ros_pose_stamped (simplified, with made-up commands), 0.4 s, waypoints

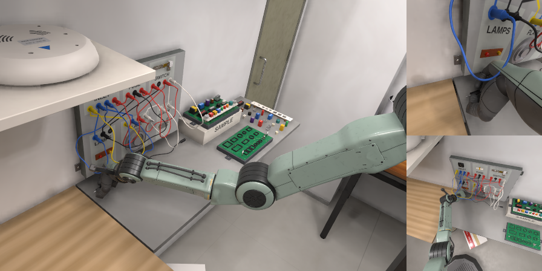R 516 647 3, 4 43 -90, 99 -11 0, 10, tips 23 36 129, 24 77 130, 8 52 89, -14 48 80. Base. Camera -302 610 790, 78 -29 -55, -26 -96 13
pose: {position: {x: 0.5159, y: 0.6471, z: 0.0030}, orientation: {x: -0.726, y: -0.652, z: -0.162, w: 0.148}}
gripper: {position: 0.0095}
thumb: {thumb_x: 0.0225, thumb_y: 0.0360, thumb_z: 0.1286}
index: {index_x: 0.0239, index_y: 0.0768, index_z: 0.1302}
middle: {middle_x: 0.0080, middle_y: 0.0525, middle_z: 0.0892}
ring: {ring_x: -0.0135, ring_y: 0.0482, ring_z: 0.0798}
base: {forward: 0.0000, left: 0.0000, turn_left: 0.000}

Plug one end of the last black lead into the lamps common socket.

pose: {position: {x: 0.5057, y: 0.6342, z: 0.0003}, orientation: {x: -0.647, y: -0.726, z: -0.150, w: 0.178}}
gripper: {position: 0.0098}
thumb: {thumb_x: 0.0227, thumb_y: 0.0359, thumb_z: 0.1291}
index: {index_x: 0.0236, index_y: 0.0770, index_z: 0.1304}
middle: {middle_x: 0.0080, middle_y: 0.0525, middle_z: 0.0889}
ring: {ring_x: -0.0135, ring_y: 0.0482, ring_z: 0.0799}
base: {forward: 0.0001, left: 0.0000, turn_left: 0.000}
